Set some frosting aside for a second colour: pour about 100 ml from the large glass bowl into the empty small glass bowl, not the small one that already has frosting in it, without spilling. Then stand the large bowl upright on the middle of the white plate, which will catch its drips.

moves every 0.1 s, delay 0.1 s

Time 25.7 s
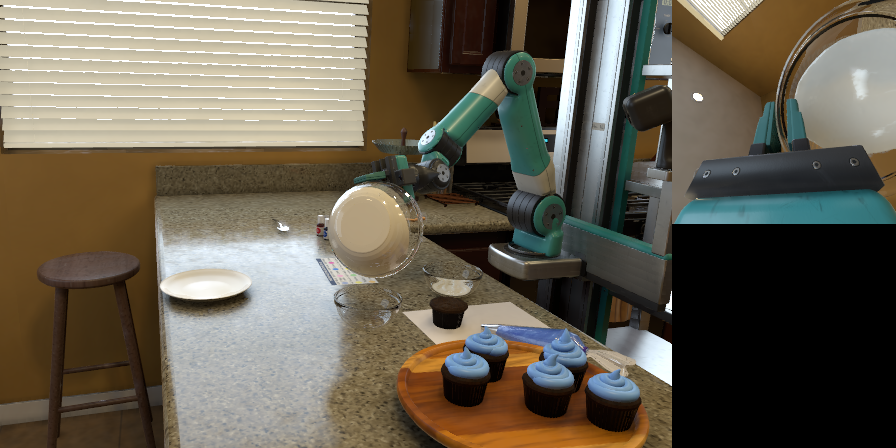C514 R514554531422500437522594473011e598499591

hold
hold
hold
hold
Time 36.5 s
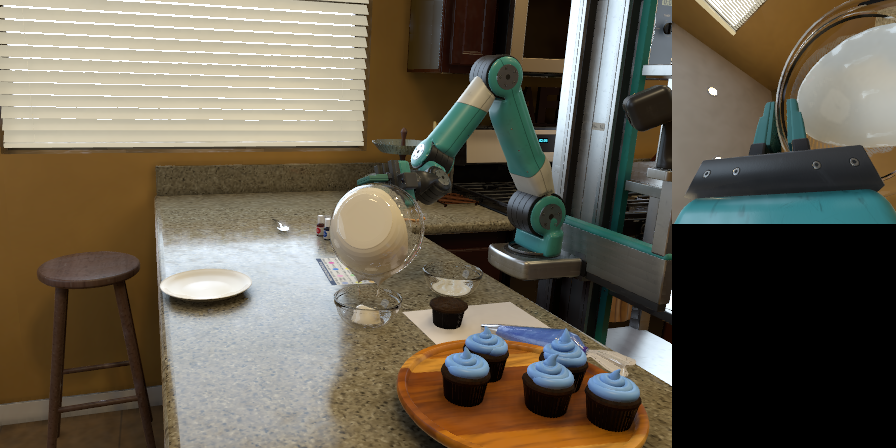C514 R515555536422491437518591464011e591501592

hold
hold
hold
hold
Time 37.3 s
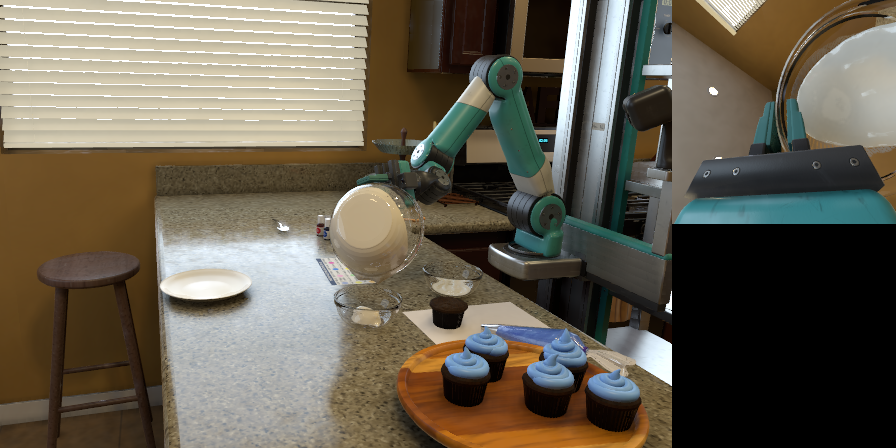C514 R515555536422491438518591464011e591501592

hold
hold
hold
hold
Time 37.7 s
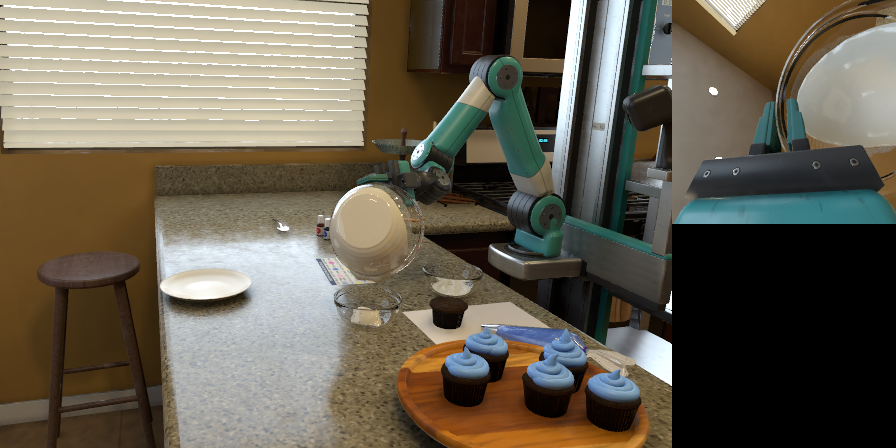C514 R515555535422491438518591464011e591501592

hold
hold
hold
hold
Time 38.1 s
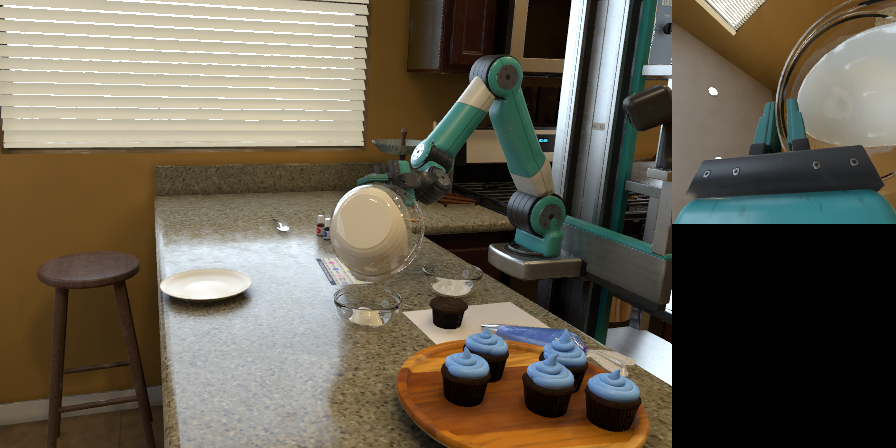C514 R515555536422491438518591464011e591501592

hold
hold
hold
hold
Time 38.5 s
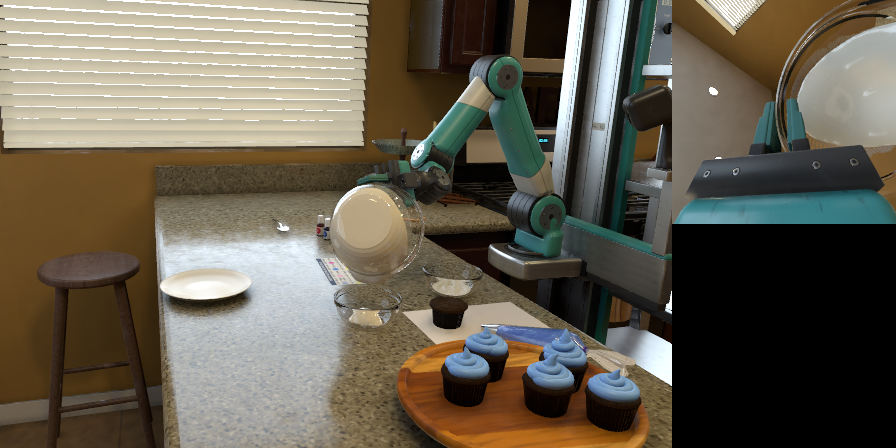C514 R515555536422491438518591464011e591501592

hold
hold
hold
hold
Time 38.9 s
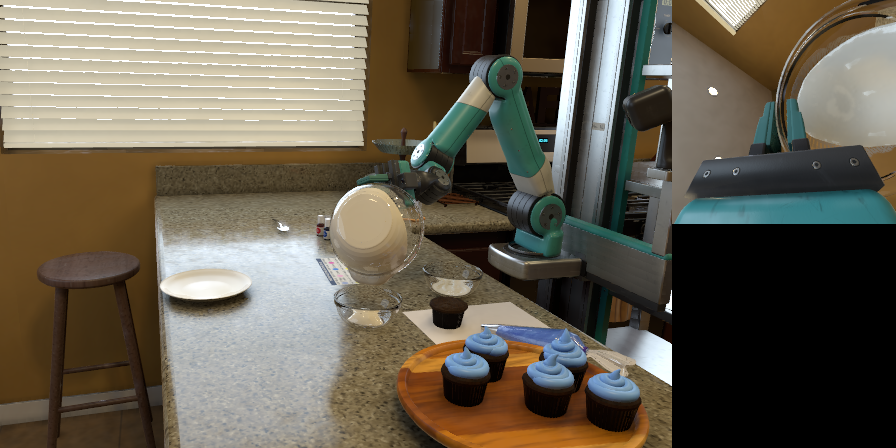C514 R515555536422491438518591464011e591501592

hold
hold
hold
hold
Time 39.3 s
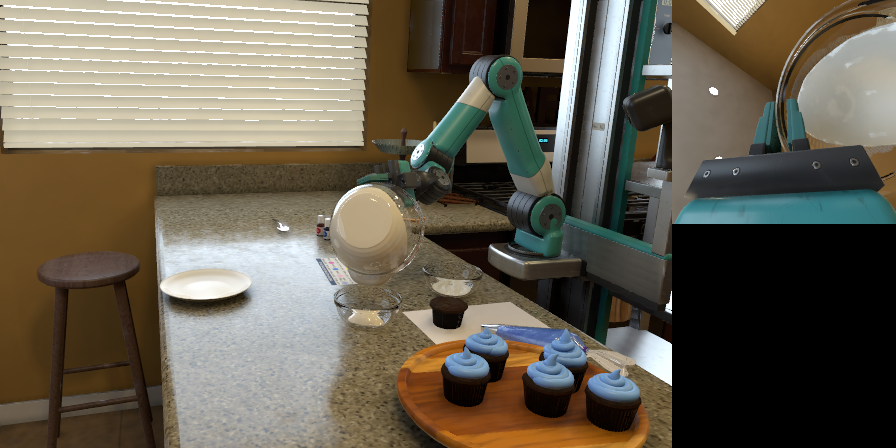C514 R515555535423490438518591463011e591501592

hold
hold
hold
hold
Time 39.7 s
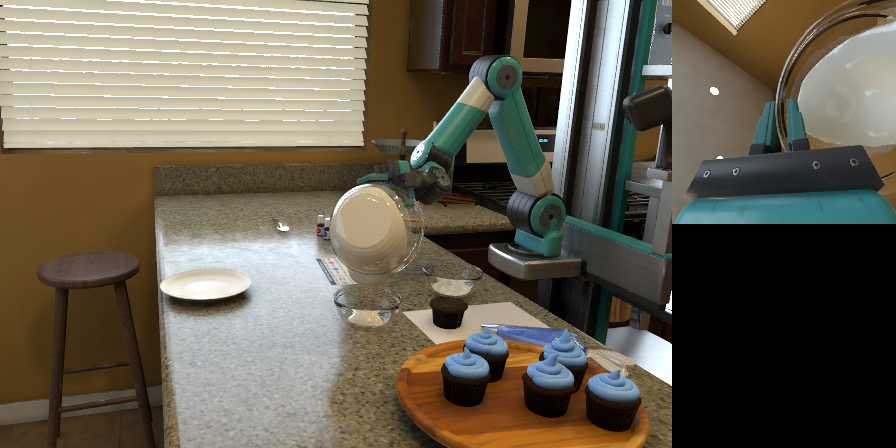C514 R515555535422490438518591463011e591501592

hold
hold
hold
hold
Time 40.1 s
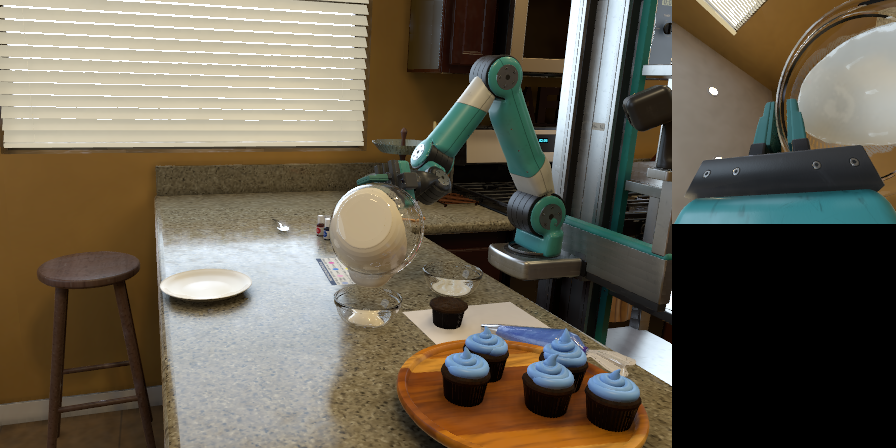C514 R515555535422491438518591464011e591501592

hold
hold
hold
hold
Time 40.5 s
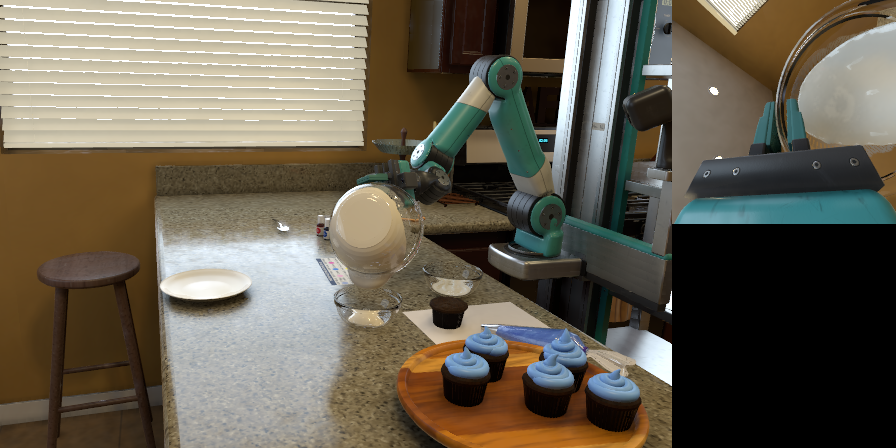C514 R515555536422490438518591463011e591501592

hold
hold
hold
hold
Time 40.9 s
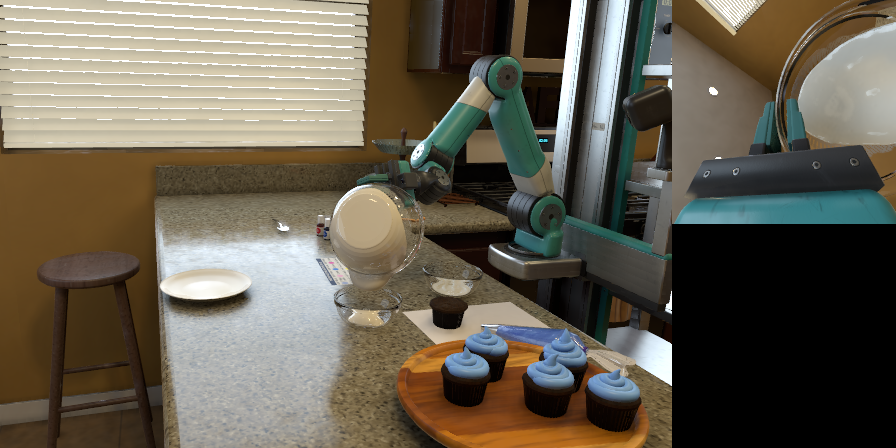C514 R515555536422491438518591464011e591501592

hold
hold
hold
hold
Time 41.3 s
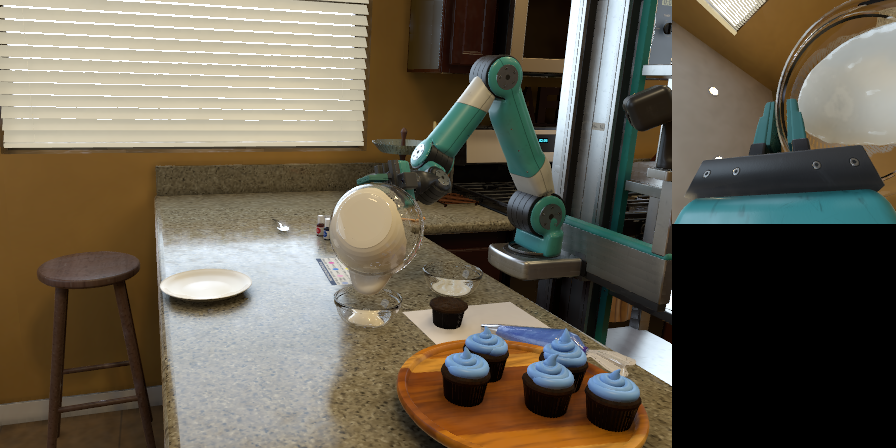C514 R515555536422490438518591463011e591501592

hold
hold
hold
hold
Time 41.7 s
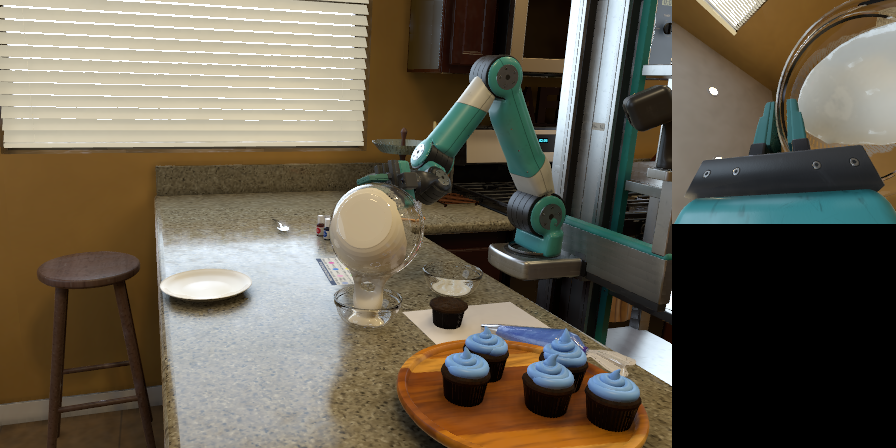C514 R515555536422490438518591463011e591501592

hold
hold
hold
hold
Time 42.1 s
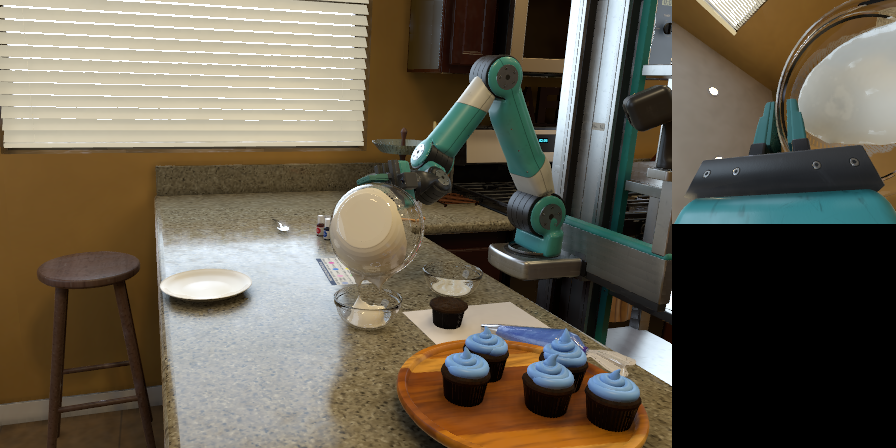C514 R515555535422490438518591463011e591501592

hold
hold
hold
R498495491501499498500
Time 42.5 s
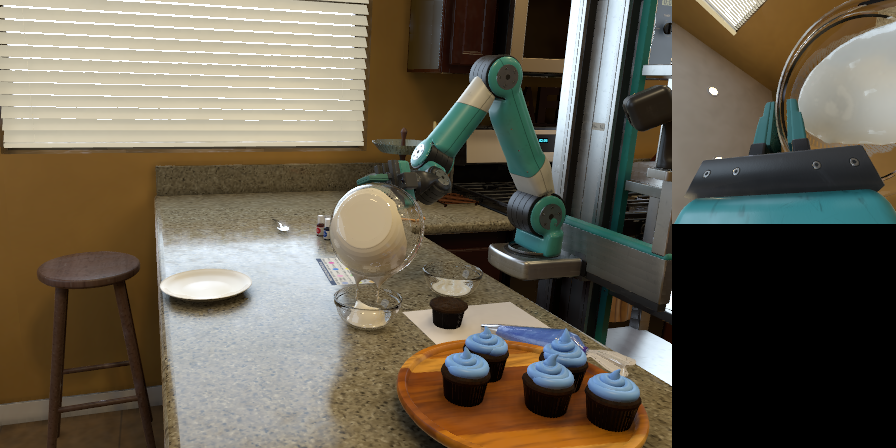C514 R515555536422491438518591464011e591501592

R495494483506499496500
R493491478510499494500
R490493478512499493500
R491493478513500493500
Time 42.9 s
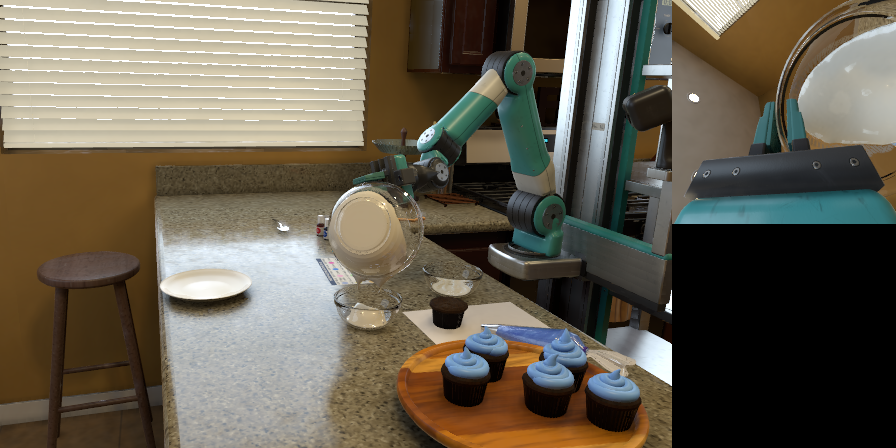C514 R513554529423505436525594477011e598499591

R491496478513500494500
R493497478513498494500
R493500478513495494500
R495500478512492495500
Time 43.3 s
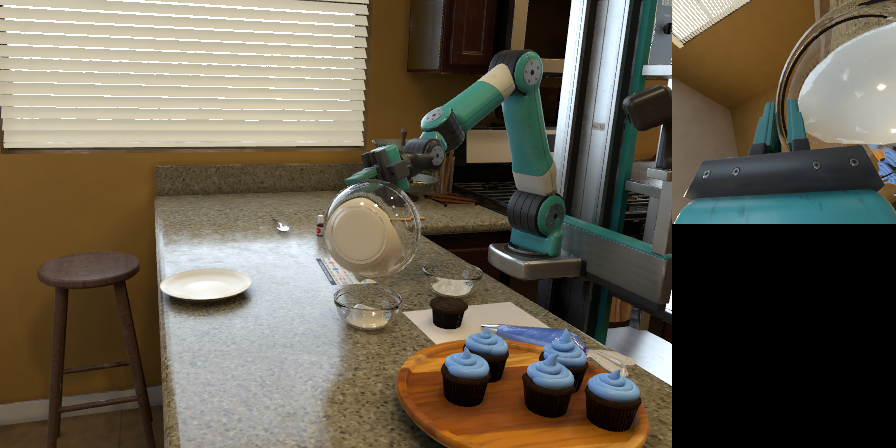C514 R509553521425524438534594496011e601498588

R496502478512491496500
R498504478512490497500
R500504479511490497500
R501505482510491497500
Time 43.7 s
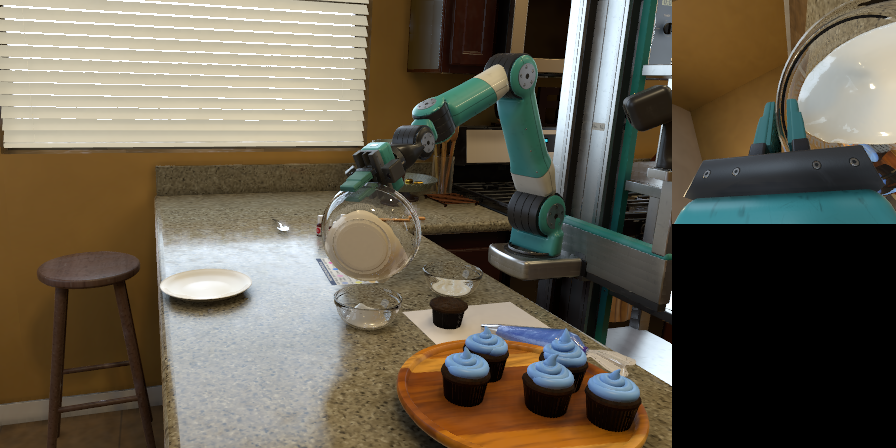C514 R507555510437544436539589522011e597500584

R502503486508493498500
R501501492505496499500
hold
hold
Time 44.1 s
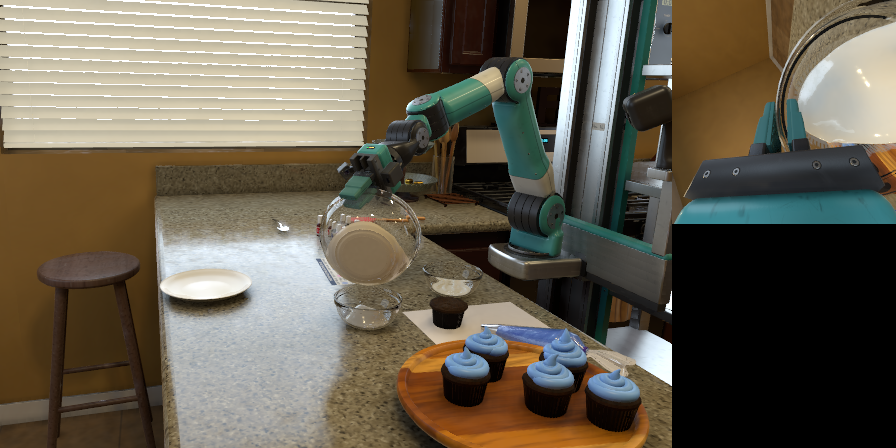C514 R507557505443552436539585535011e593502581

R501498501
hold
hold
hold
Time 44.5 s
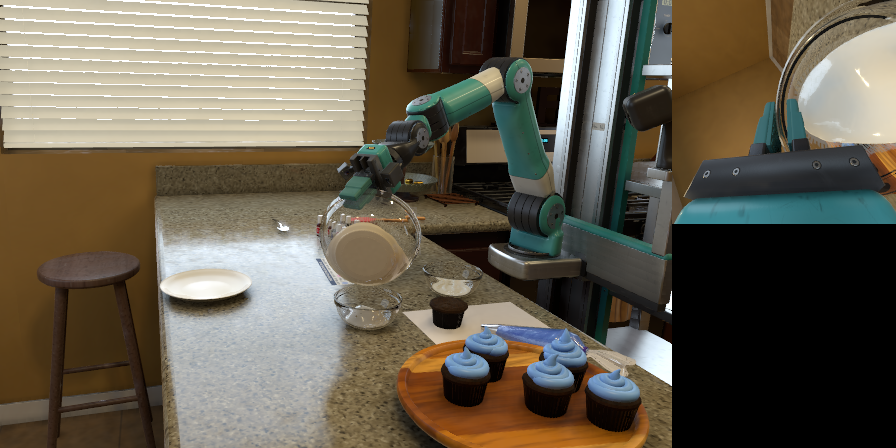C514 R507557505443552436539585535011e593503581

hold
R501498500500500499500
hold
hold
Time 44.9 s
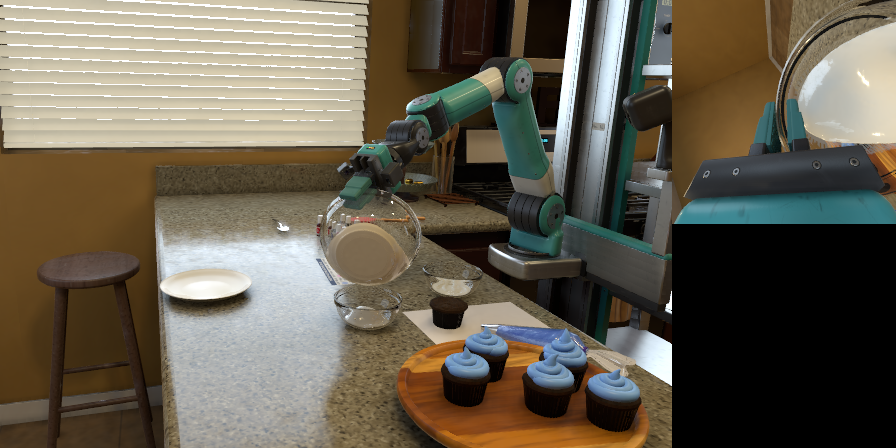C514 R507557505443552436539585535011e593503581

hold
R501497501500500499500
hold
hold
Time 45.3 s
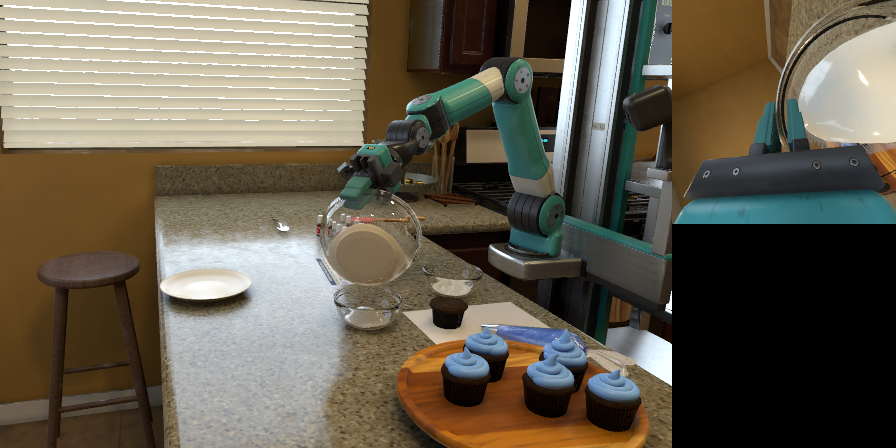C514 R507558505444553436539585535011e593503581

hold
hold
hold
hold
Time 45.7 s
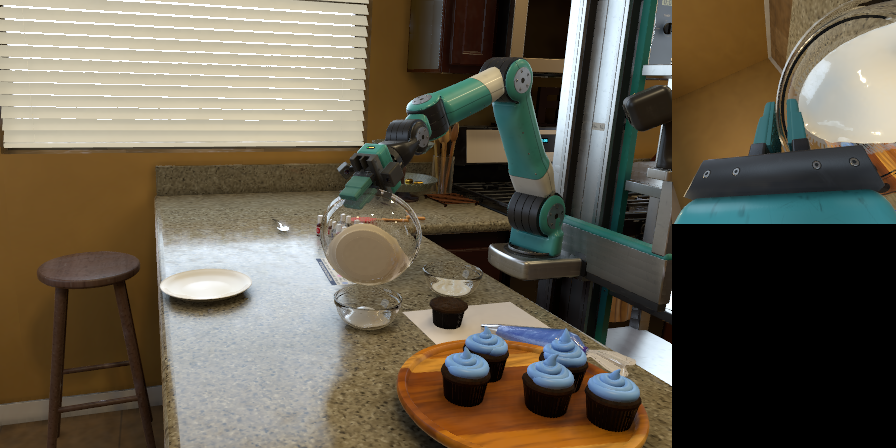C514 R507557505444553436539585536011e593503581

hold
hold
hold
hold
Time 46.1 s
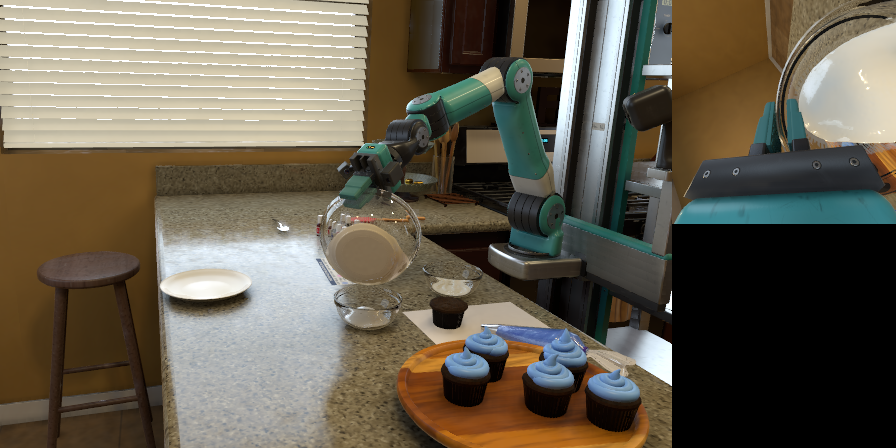C514 R507557505443552436539585535011e593502581

hold
hold
hold
hold
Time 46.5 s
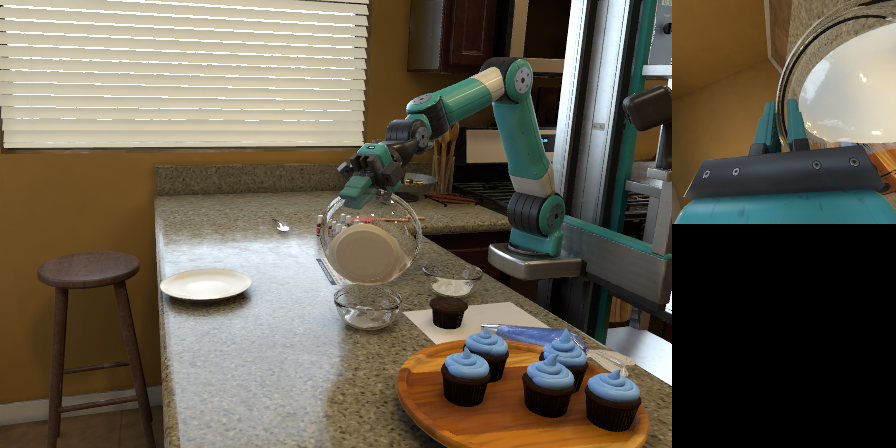C514 R507557505444553436539585535011e593503581

hold
hold
hold
hold
